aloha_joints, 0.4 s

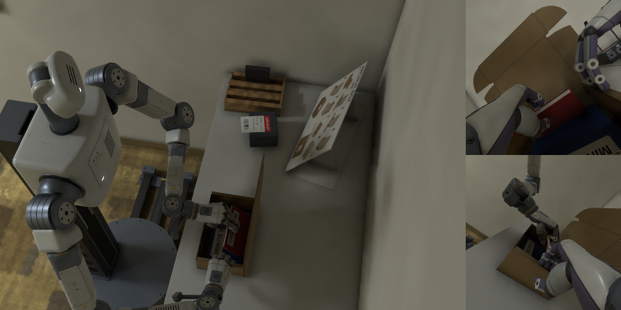R joints 23 37 -37 80 107 -67 -88, 473 -137 86, 1 43 -90, -1 90 43, 26, tips 15 26 124, 21 67 125, 4 68 125, -12 67 122, -28 69 109. L joints 30 20 -90 96 -50 -81 102, 494 9 90, 68 1 -74, -74 -2 -68, 6, tips 15 -36 124, 24 -56 125, 7 -57 125, -10 -43 56, -22 -42 51. Torso joints 770. Camera 686 -720 1793, -13 51 -85, 98 20 -3
[0.528, 0.357, -1.567, 1.670, -0.871, -1.417, 1.776, 0.06, 0.015, -0.036, 0.124, 0.024, -0.056, 0.125, 0.007, -0.057, 0.125, -0.010, -0.043, 0.056, -0.022, -0.042, 0.051, 0.394, 0.646, -0.642, 1.403, 1.860, -1.162, -1.534, 0.27, 0.015, 0.026, 0.124, 0.021, 0.067, 0.125, 0.004, 0.068, 0.125, -0.012, 0.067, 0.122, -0.028, 0.069, 0.109, 0.770]

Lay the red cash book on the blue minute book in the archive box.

[0.522, 0.366, -1.543, 1.698, -0.786, -1.397, 1.734, 0.14, 0.015, -0.032, 0.124, 0.024, -0.060, 0.125, 0.006, -0.060, 0.125, -0.010, -0.042, 0.056, -0.021, -0.042, 0.051, 0.400, 0.641, -0.654, 1.386, 1.842, -1.159, -1.528, 0.25, 0.015, 0.026, 0.124, 0.022, 0.067, 0.125, 0.004, 0.062, 0.125, -0.012, 0.067, 0.121, -0.028, 0.069, 0.109, 0.769]
